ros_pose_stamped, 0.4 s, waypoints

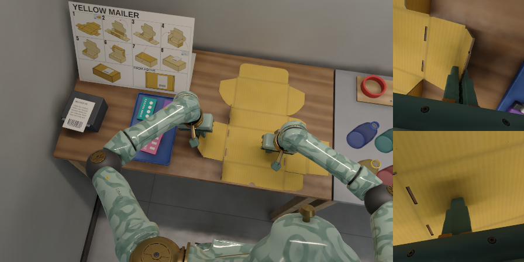R 502 -36 16, 10 16 -98, -2 99 16, 0. L 507 205 59, 0 -25 -97, 0 97 -25, 2. Base. Camera 87 168 1179, 36 5 -93, 15 -99 1
right_pose: {position: {x: 0.5022, y: -0.0364, z: 0.0156}, orientation: {x: -0.007, y: 0.996, z: 0.080, w: 0.050}}
right_gripper: {position: 0.0000}
left_pose: {position: {x: 0.5074, y: 0.2050, z: 0.0590}, orientation: {x: -0.001, y: -0.992, z: 0.124, w: 0.001}}
left_gripper: {position: 0.0022}
base: {forward: 0.0000, left: 0.0000, turn_left: 0.000}

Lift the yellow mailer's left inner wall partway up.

right_pose: {position: {x: 0.5014, y: -0.0369, z: 0.0043}, orientation: {x: -0.006, y: 0.995, z: 0.079, w: 0.053}}
right_gripper: {position: 0.0002}
left_pose: {position: {x: 0.5108, y: 0.2045, z: 0.0617}, orientation: {x: 0.004, y: -0.997, z: 0.081, w: 0.003}}
left_gripper: {position: 0.0000}
